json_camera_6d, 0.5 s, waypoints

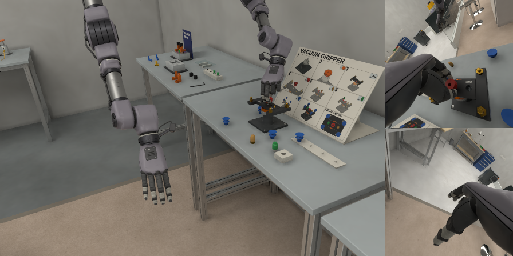R -90 181 973, 8 89 46, 23 43 -87, 96, tips 15 -12 123, 26 105 124, 5 106 125, -16 106 122, -40 102 103. L 315 -123 1317, 11 90 42, 54 -41 74, 22, tips 16 -28 124, 22 -65 125, 5 -64 125, -12 -43 56, -28 -40 51. Base. Camera 640, -8 -89 -46
{"right": {"position": [-0.090, 0.181, 0.973], "rotation": [0.969, -0.178, 0.171, 0.233, 0.428, -0.873], "gripper": 0.096, "thumb": [0.015, -0.012, 0.123], "index": [0.026, 0.105, 0.124], "middle": [0.005, 0.106, 0.125], "ring": [-0.016, 0.106, 0.122], "little": [-0.040, 0.102, 0.103]}, "left": {"position": [0.315, -0.123, 1.317], "rotation": [-0.836, -0.150, 0.528, 0.539, -0.411, 0.735], "gripper": 0.022, "thumb": [0.016, -0.028, 0.124], "index": [0.022, -0.065, 0.125], "middle": [0.005, -0.064, 0.125], "ring": [-0.012, -0.043, 0.056], "little": [-0.028, -0.040, 0.051]}, "base": [0.000, 0.000, 0.000]}

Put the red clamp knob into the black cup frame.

{"right": {"position": [-0.090, 0.181, 0.973], "rotation": [0.969, -0.179, 0.171, 0.233, 0.429, -0.873], "gripper": 0.096, "thumb": [0.015, -0.012, 0.123], "index": [0.026, 0.105, 0.124], "middle": [0.005, 0.106, 0.125], "ring": [-0.016, 0.106, 0.122], "little": [-0.040, 0.102, 0.103]}, "left": {"position": [0.316, -0.123, 1.316], "rotation": [0.029, -0.437, 0.899, 0.998, -0.042, -0.052], "gripper": 0.008, "thumb": [0.017, -0.049, 0.118], "index": [0.021, -0.055, 0.123], "middle": [0.005, -0.055, 0.121], "ring": [-0.012, -0.043, 0.055], "little": [-0.027, -0.040, 0.051]}, "base": [0.000, 0.000, 0.000]}
